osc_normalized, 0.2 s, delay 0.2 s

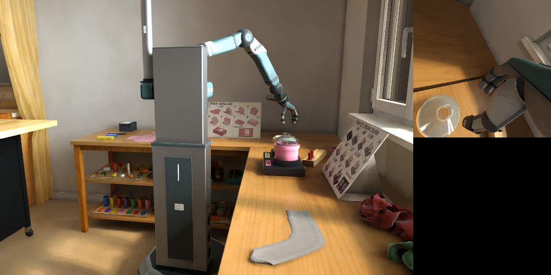R 483 -503 940, 0 0 -100, 62 -78 0, 56, tips 15 11 124, 21 82 125, 4 82 125. Base. Camera -1556 -474 1224, 95 23 -19, 23 -97 -1

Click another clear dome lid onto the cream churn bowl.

[0.006, 0.000, -0.044, 0.000, 0.000, 0.000, -0.18, 0.000, 0.000, 0.000, 0.000, 0.000, 0.000, 0.000, 0.000, 0.000, 0.000, 0.000, 0.000]
